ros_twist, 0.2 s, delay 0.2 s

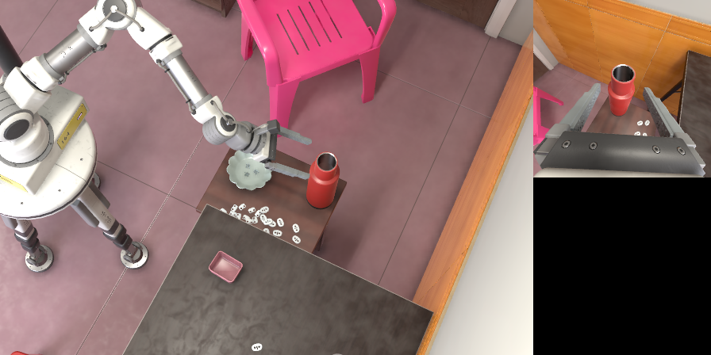R 665 260 265, 76 31 -58, 38 -93 0, 80. Camera 894 -408 1943, -16 32 -93, 90 45 0

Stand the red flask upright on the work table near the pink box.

twist: {linear: {x: 0.101, y: 0.038, z: -0.073}, angular: {x: -0.01, y: -0.02, z: -0.02}}
gripper: {position: 0.080}
